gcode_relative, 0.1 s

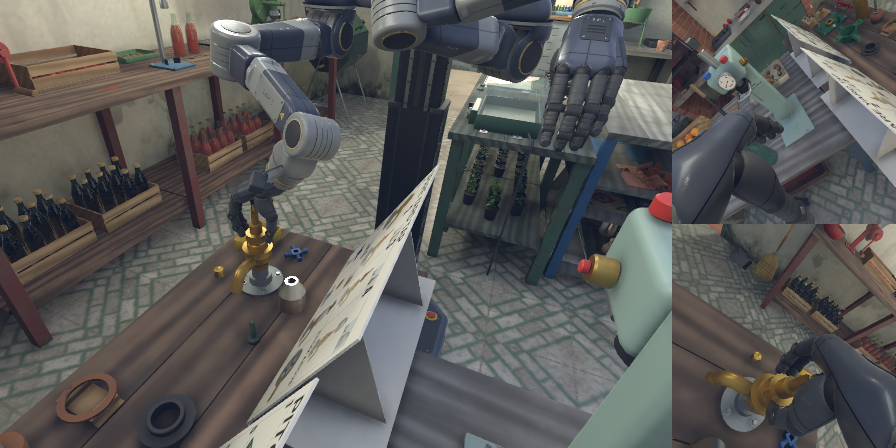R 544 -138 126, 0 0 -100, -6 -100 0, 39, tips 15 20 124, 24 74 125, 6 74 125, -10 43 56, -22 42 51. L 423 294 374, 0 0 -100, -100 0 0, 96, tips 15 12 123, 21 -106 124, 4 -106 125, -13 -107 122, -28 -104 102. Base. Camera 1022 224 546, -76 -32 -56, -41 91 4

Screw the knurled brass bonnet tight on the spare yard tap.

T1 G91 G1 X0.1 Y-0.7 Z0.3 A0.0 B0.0 C11.1 S45.8
T1 M100 (ring) 0.0 1.0 2.0
T1 M100 (little) 1.0 -1.0 4.0
